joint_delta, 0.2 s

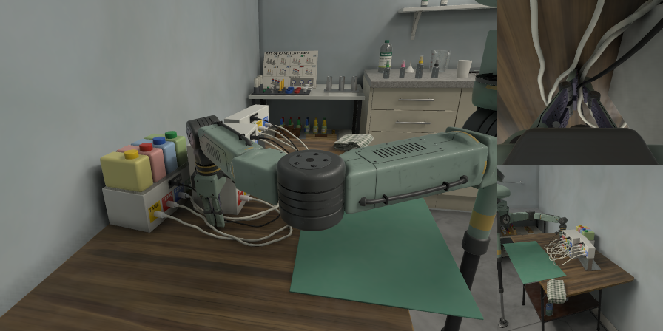R joints -15 86 89 85 -90 -86 -50, 727 -290 772, -4 -10 -99, -34 -94 11, 7. Torso joints 621. Base. Camera 710 484 1229, -9 -92 -37, -99 11 -4

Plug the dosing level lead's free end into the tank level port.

R503500498488500498508499 B500500500
